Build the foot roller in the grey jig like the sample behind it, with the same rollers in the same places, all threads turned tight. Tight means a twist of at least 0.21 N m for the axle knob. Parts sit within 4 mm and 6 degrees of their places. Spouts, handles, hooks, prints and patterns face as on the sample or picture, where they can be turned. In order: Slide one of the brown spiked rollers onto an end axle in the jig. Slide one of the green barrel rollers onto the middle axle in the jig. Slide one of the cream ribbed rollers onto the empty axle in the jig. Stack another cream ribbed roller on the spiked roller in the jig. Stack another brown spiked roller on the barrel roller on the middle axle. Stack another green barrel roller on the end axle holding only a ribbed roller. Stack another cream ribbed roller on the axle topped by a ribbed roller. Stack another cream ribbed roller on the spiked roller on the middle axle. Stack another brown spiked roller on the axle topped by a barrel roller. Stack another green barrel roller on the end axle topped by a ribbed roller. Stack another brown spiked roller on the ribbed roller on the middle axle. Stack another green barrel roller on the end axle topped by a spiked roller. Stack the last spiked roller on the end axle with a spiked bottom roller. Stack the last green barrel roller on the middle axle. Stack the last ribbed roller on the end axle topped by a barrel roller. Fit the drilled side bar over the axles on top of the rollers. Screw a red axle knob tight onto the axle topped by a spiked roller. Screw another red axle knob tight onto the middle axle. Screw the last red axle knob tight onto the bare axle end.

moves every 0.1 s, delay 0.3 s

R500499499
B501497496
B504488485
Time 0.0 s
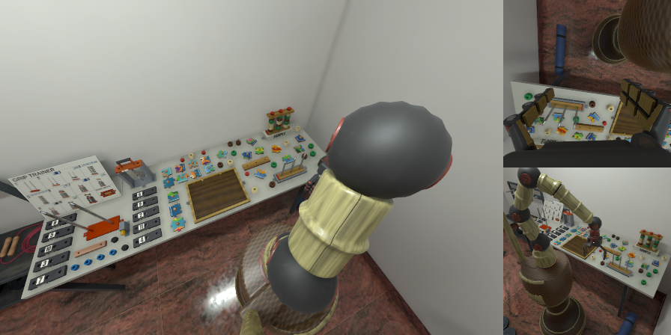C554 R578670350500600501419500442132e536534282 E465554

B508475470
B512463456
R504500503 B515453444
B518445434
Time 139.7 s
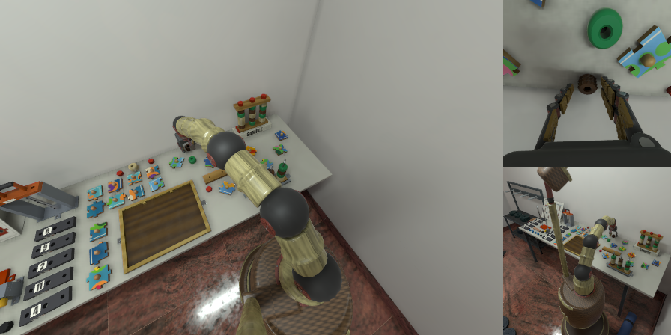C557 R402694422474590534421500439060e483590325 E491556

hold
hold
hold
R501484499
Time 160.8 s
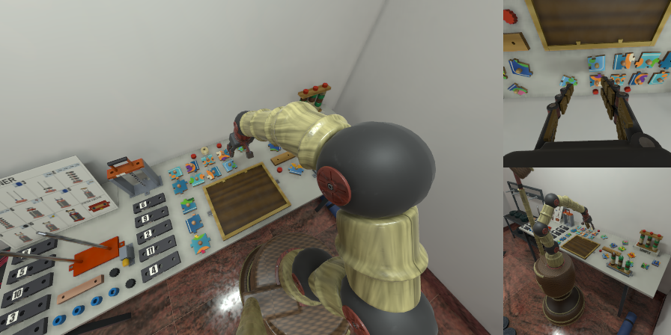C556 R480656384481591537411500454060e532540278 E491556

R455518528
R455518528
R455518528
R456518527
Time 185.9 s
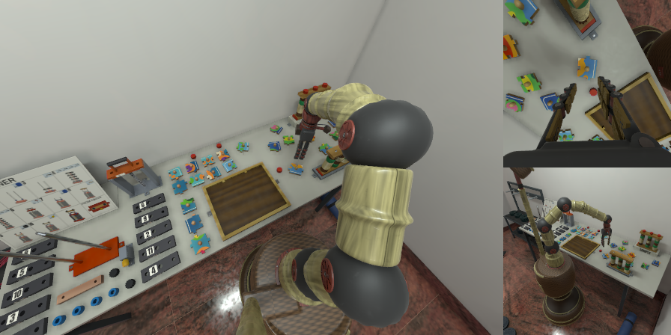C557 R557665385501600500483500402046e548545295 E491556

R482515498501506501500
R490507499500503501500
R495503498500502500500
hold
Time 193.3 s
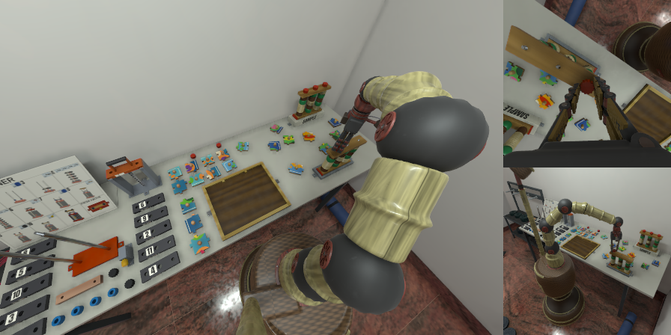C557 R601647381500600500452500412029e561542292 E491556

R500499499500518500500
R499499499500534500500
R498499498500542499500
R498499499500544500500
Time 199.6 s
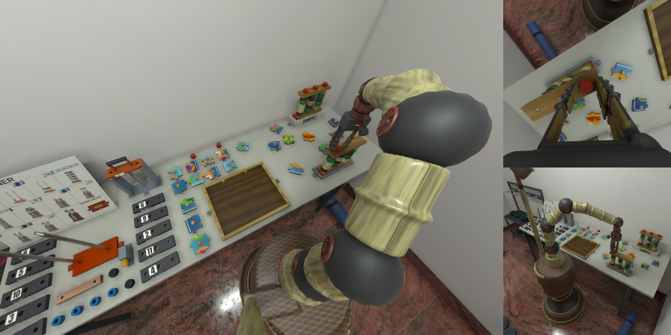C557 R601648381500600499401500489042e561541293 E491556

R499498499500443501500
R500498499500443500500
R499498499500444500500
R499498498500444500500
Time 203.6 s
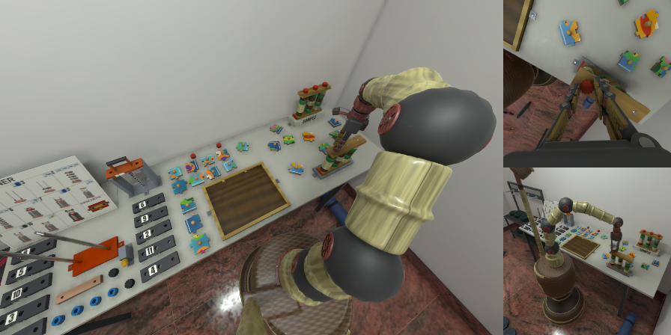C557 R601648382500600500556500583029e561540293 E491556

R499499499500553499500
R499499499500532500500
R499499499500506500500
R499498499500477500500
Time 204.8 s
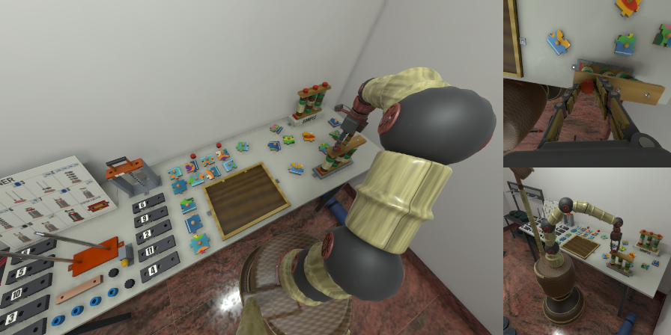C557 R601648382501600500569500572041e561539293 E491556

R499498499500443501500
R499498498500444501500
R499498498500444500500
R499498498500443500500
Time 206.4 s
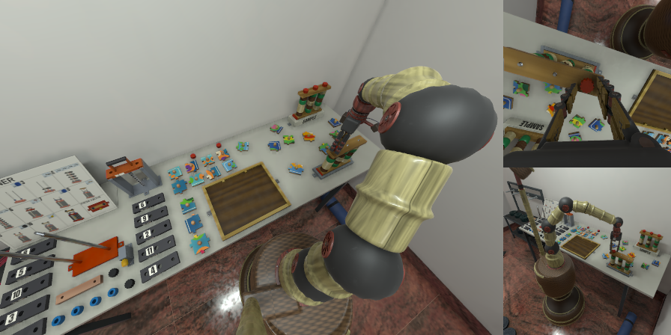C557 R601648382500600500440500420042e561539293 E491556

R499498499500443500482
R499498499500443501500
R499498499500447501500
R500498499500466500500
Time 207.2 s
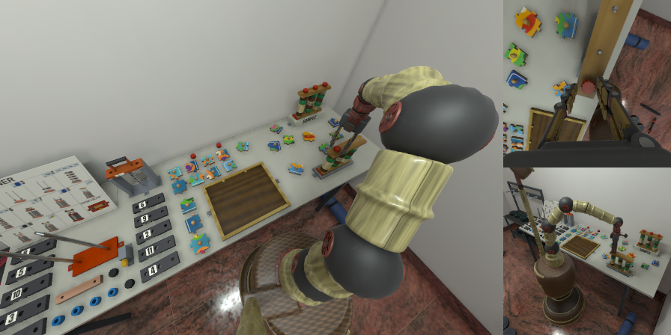C557 R601648382501600500576499435041e561539293 E491556

hold
R498498499500523500500
R498498499501546500490
R499498499501557499500
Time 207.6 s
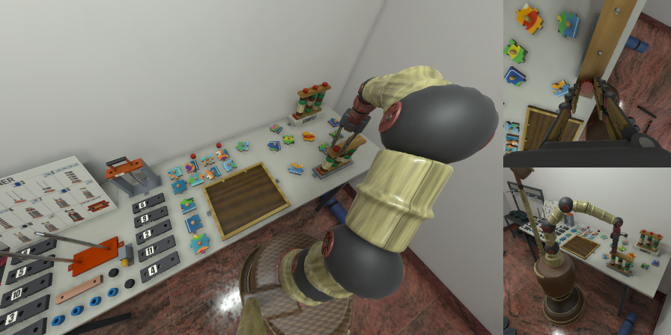C557 R601647382501600500577499437030e561539293 E491556

R499498499500557499500
R498498499500557500500
R498498499501557500500
R499498498501557499500
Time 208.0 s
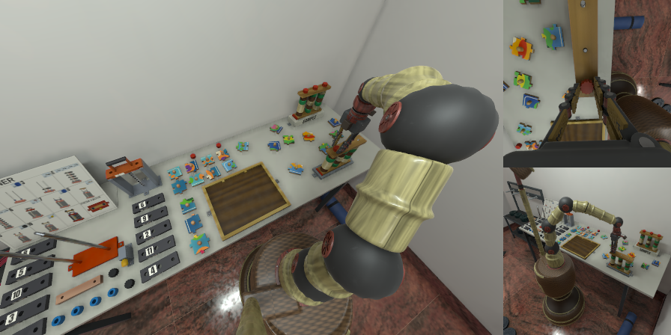C557 R601647382501600500536499407030e561539293 E491556

R499498499500557500500
R498498499500557500500
R498498499501557499500
R499499499501557499500
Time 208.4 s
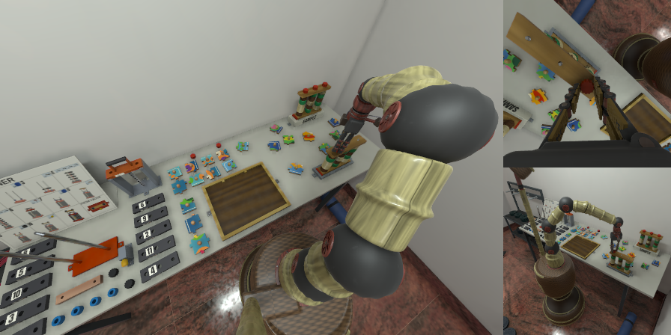C557 R601648381501600499457500410029e561539293 E491556

R499499499501557499500
R499499499501557499500
R499499499500557499500
R499499499500557499500
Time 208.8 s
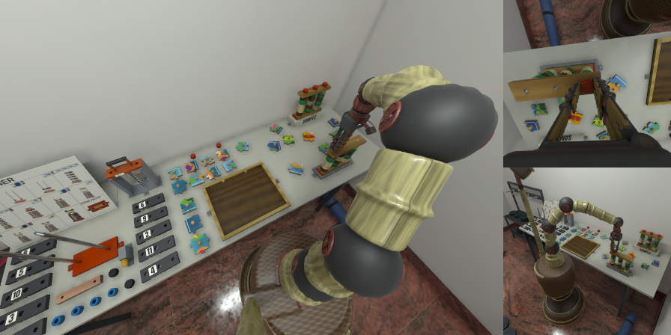C557 R601648382500600499404500470029e561539294 E491556

R499499498501557499500
R499499498501557499500
R499499499500557500500
R498499499500557500500
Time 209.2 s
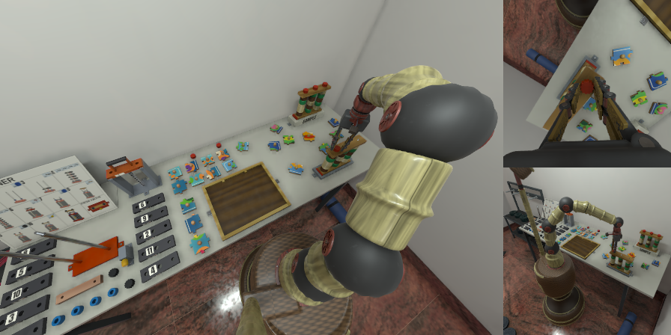C557 R601648382500600499413501550029e561539294 E491556

R498499499500557499500
R499499499500557499500
R499499499500557500500
R499499499500557500500
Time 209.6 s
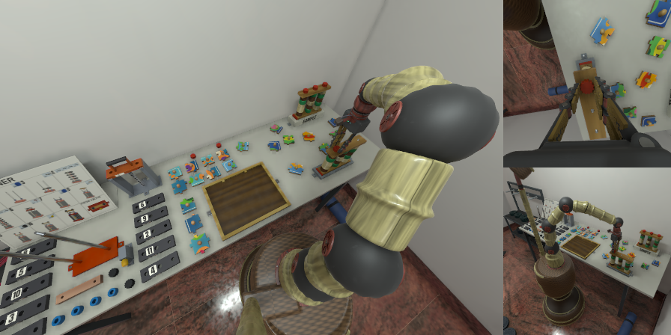C557 R601648382500600500477500597029e561539294 E491556

R499499499500557499500
R499499499500557500500
R499499499500557500513
R499499499500557500500
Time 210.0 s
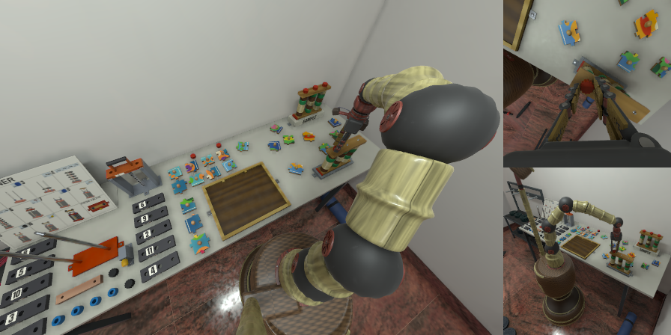C557 R601648382500600500556500583029e561539293 E491556

R499499499500553500500
R499499499500533500500
R499498499500507500500
R499498499500477500500
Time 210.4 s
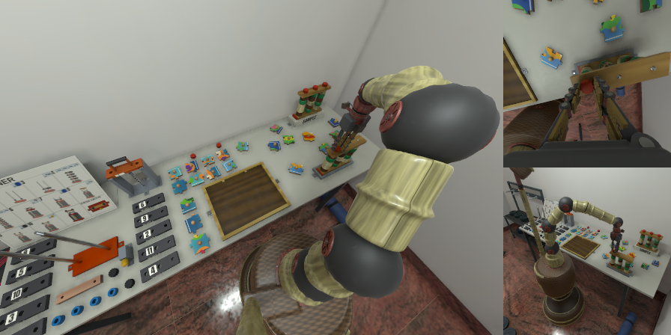C557 R601648382501600500599499516030e561539294 E491556

R499498499500455500500
R499498499500445501500
R499498499500443501500
R500498498500443501500
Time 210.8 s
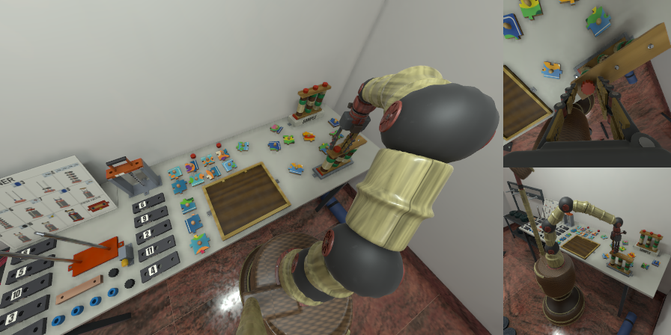C557 R601648382501600500600499500042e561539293 E491556

R500498498500444500500
R499497499500444500500
R499498499500443501500
R499498499500443501500
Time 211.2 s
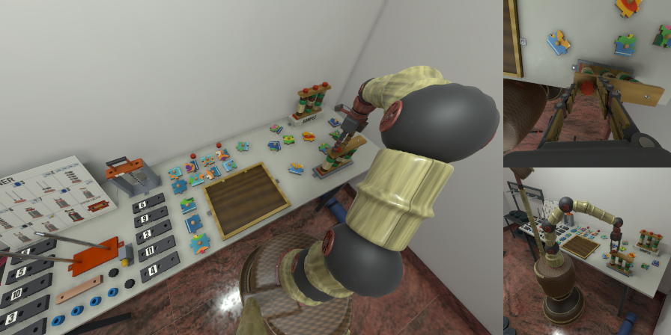C557 R601648382500600500569500572042e561539293 E491556

R500498499500444500500
R499498499500444500500
R499498499500443500500
R499498499499443501500
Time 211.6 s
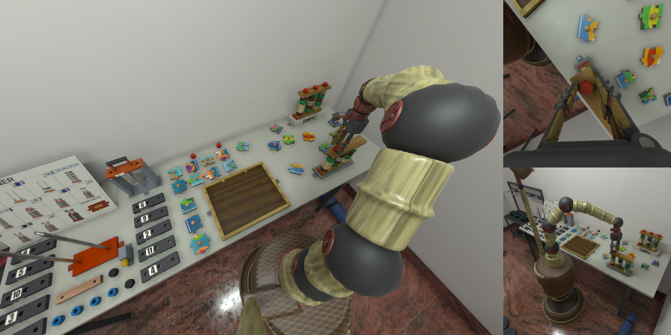C557 R601648381500600500495500600042e562539293 E491556

R499498499499443500500
R499498499500444500500
R499498498500444501500
R500498498500444501500
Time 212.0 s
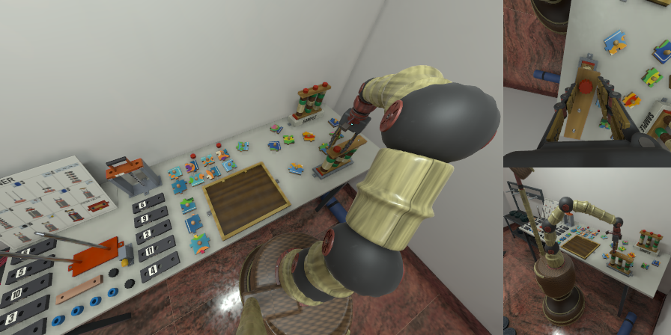C557 R601648382500600499424500565042e562539294 E491556

R500499499500443500500
R499498499500443500500
R499498499500443500500
R499498499500444501500
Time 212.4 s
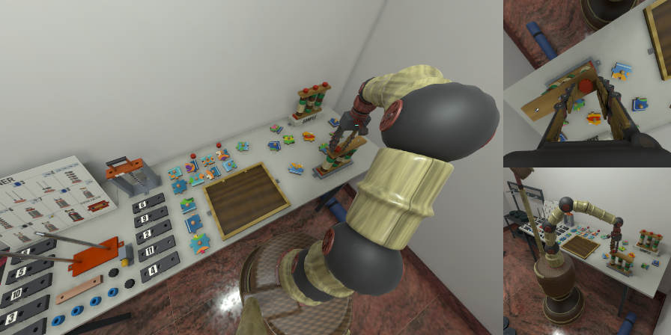C557 R601648381500600499401500489042e562538294 E491556

R499498499500444501500
R500498499500443500500
R499498499500443500500
R499498498500444500500
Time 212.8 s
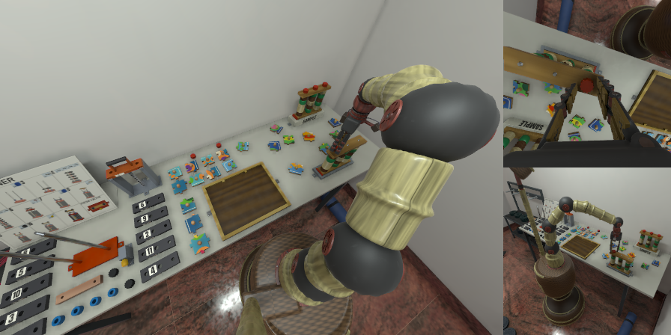C557 R601648382500600499440500420042e562538294 E491556

R499498499500444500482
R499498499500443500500
R499498499500447501500
R499498499500466501500
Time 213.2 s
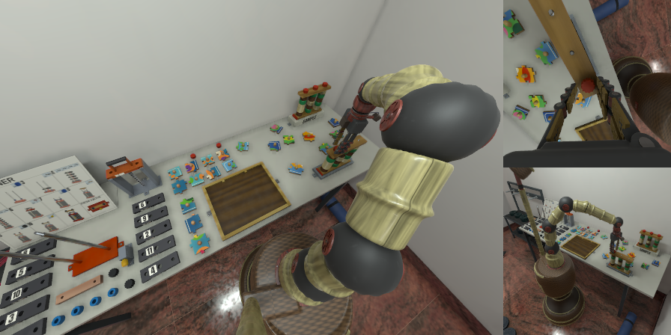C557 R601647382501600500517499401042e561538294 E491556

R500498499500487500500
hold
hold
hold
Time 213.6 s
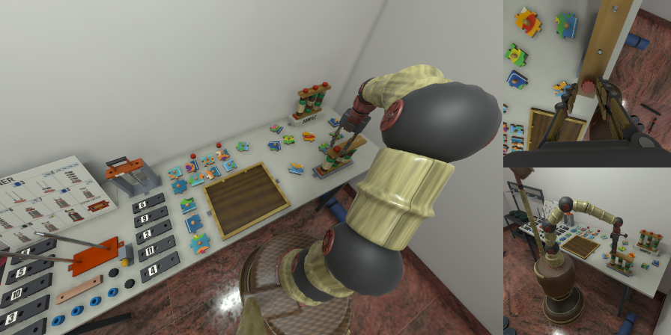C557 R601647382501600500576500435037e561538293 E491556

hold
R499499499500523500490
R499499499500545500500
R499499499500556499500
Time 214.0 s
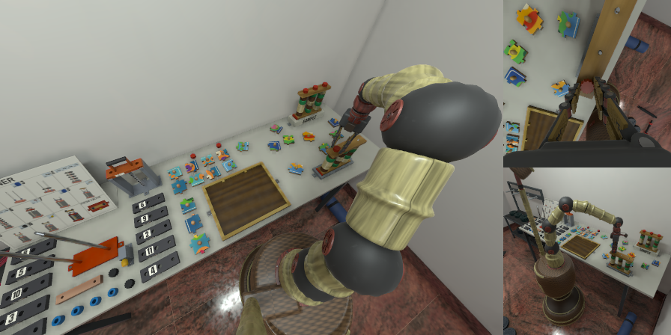C557 R601647382501600500577499436030e561538293 E491556

R498499499500557499500
R499499498500557499500
R499499498500557499500
R499499498500557500500
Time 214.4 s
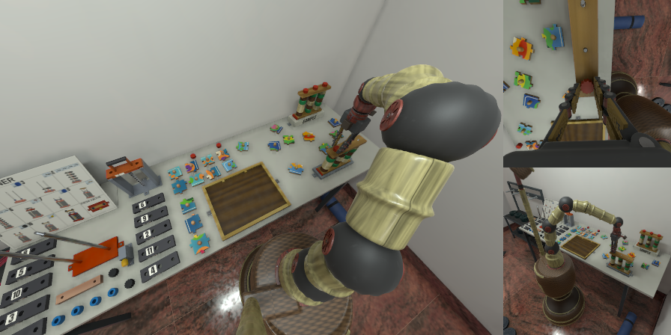C557 R601647382501600500536499407029e561538294 E491556

R498499499500557500500
R498499499500557499500
R498499499500557499500
R498499499500557500500
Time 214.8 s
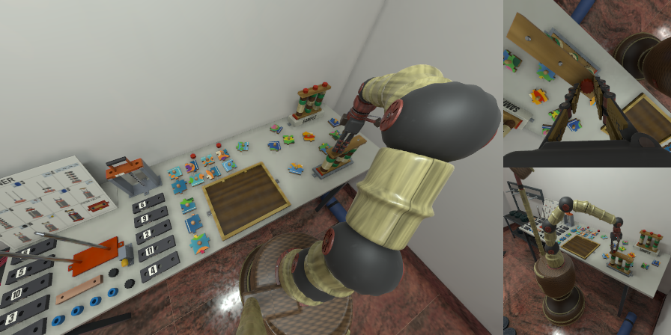C557 R601647382501600500456500410029e561538294 E491556

R498499499500557500500
R498499499500556500500
R498499498501556500500
R498499498501557499500
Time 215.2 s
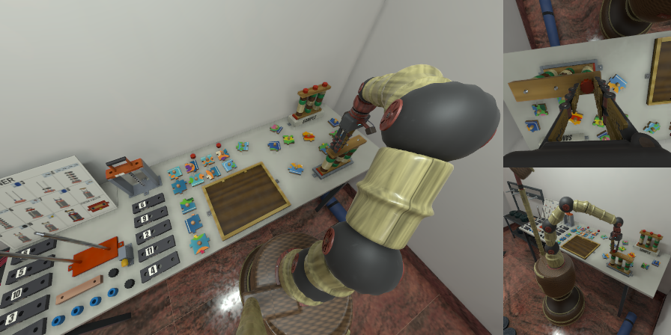C557 R601648382500600499404500471029e561538294 E491556

R498499498500557500500
R498499499500557500500
R498499499500557499500
R498499499500557499500
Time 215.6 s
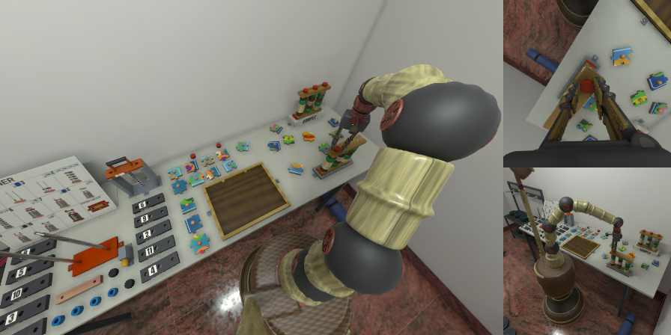C557 R601648381500600499413500550029e561538294 E491556

R498499499501557499500
R498499499501557500500
R498499499501557500500
R498499499501557499500
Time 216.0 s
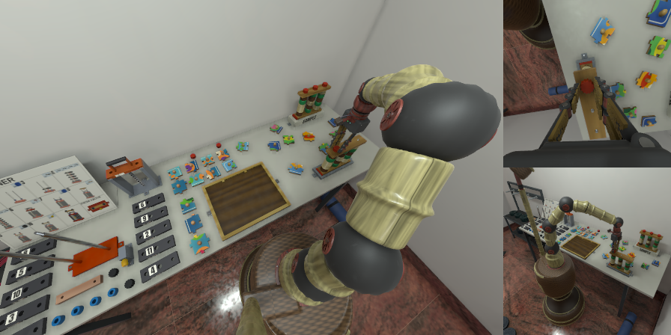C557 R601648382500600499477501597029e561538294 E491556

R499499499500557500500
R499499499501557500500
R499499499501557499513
R499499499500557500500
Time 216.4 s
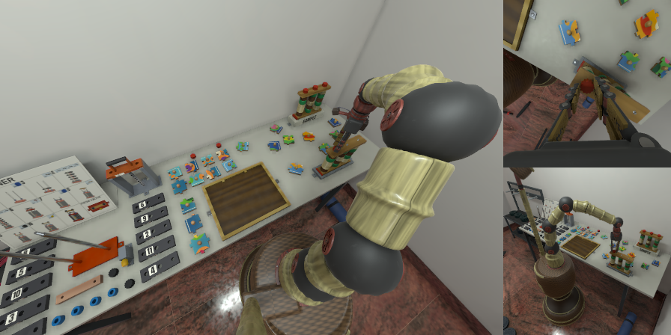C557 R601648382500600500556500583029e561538294 E491556

R499499499500553500500
R499499499500533499500
R499499499500507500500
R499498500500477500500
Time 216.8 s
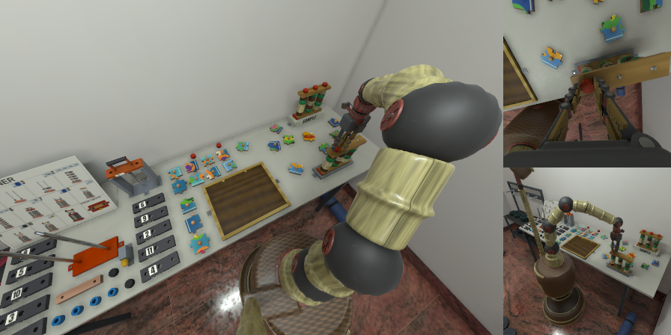C557 R601648382500600500599500516029e561538294 E491556

R499498499500455501500
R499497499500445501500
R499498498500444501500
R500498499500444500500
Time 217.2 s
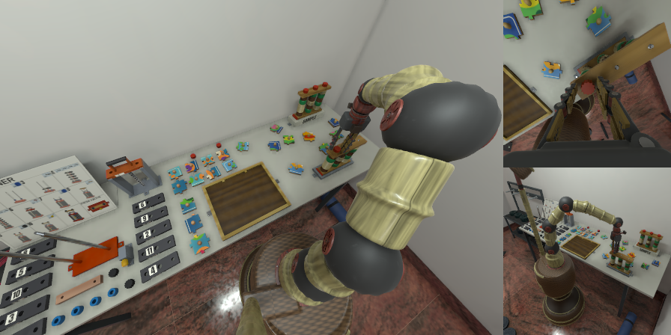C557 R601648382501600500600499500042e561538294 E491556

R499498499500443500500
R499498499500443501500
R499498498500443501500
R500498499500444500500
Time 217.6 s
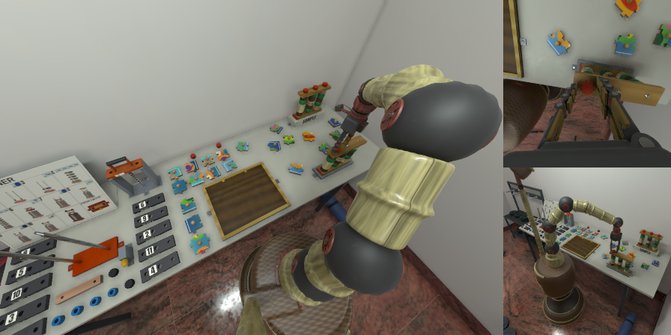C557 R601648382500600500570500572042e561538294 E491556

R499498499500444500500
R499498499500443501500
R499498499500443501500
R500498499500444500500
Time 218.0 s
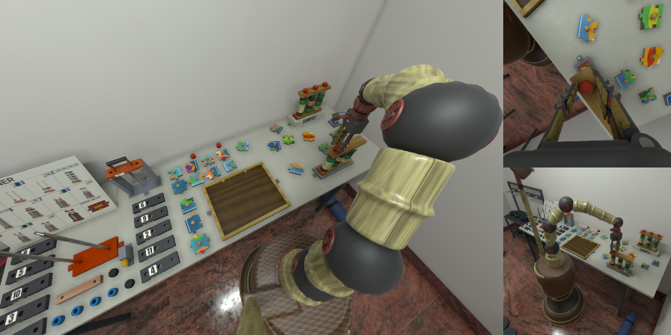C557 R601648381500600500495500600042e561538294 E491556

R499498499500444500500
R499498499500443500500
R499498499500443500500
R500498499500443500500
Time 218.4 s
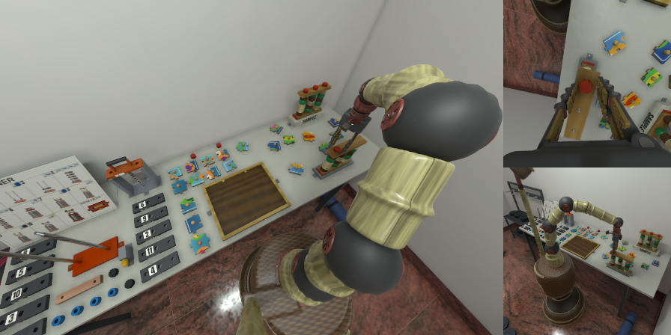C557 R601648382500600500424500565042e562538294 E491556

R500498499499444500500
R499498499499444500500
R499499499500443501500
R499498498500443501500
